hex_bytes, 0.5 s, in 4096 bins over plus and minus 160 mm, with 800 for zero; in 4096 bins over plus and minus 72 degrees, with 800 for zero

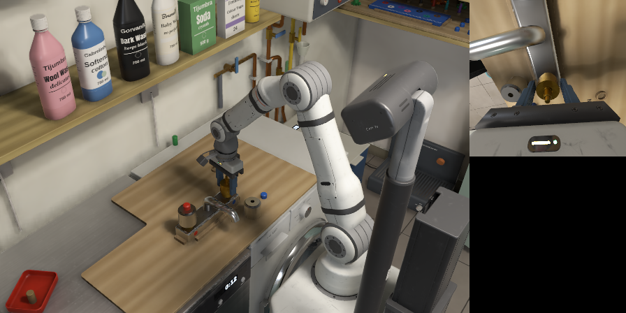R -27 1061 1237, 1 100 -1, -67 1 74, 50. Base. Camera 1147, 0 61 80, 100 0 0

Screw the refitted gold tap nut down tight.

7FC8018017FB8007E4E84800800800
